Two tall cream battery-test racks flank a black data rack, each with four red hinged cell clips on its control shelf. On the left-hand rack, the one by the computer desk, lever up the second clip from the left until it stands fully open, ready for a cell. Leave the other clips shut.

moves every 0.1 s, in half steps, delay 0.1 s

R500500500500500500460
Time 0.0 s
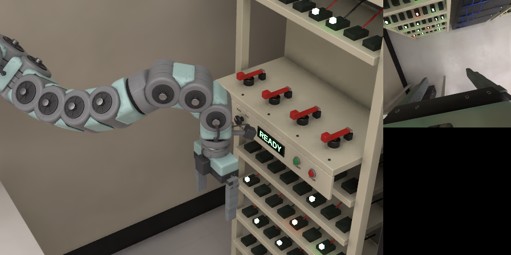C535 R512751526500600500553500415110e458684528

R504496514502500496460
R511490534506500490460e490510482
R518482562512500482500e481520468
R524472587517500474460e477520469
R527464603521500469462
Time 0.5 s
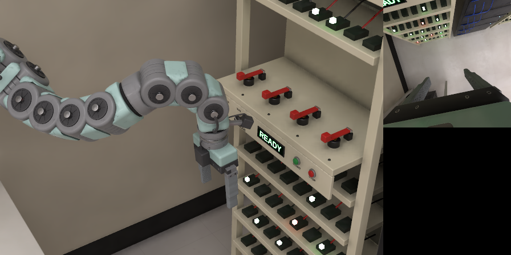C535 R515747538513599506553498415089e454687524

R525462609523500469500
R523460607523500469500
R523458609523498469500
R525454611523498467500
R525456609523500467500
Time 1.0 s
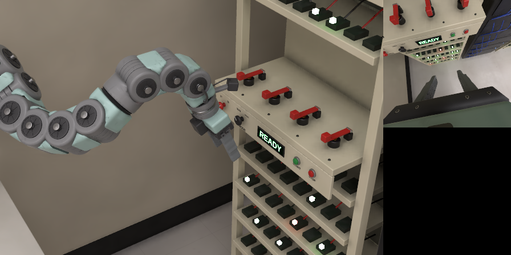C535 R521737566539589523553499415060e449691524

R525458609523500467500
R529458605523500467500
R533458607521498465500
R537460607521498465500
R541468599521500467500
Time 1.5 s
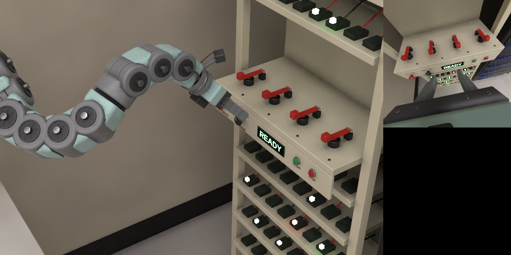C535 R529726594561570537553499415060e446697533

R546476587519500469500
R544484569515500474500
R539490549513500480500
R529498527510500486500
R518500512
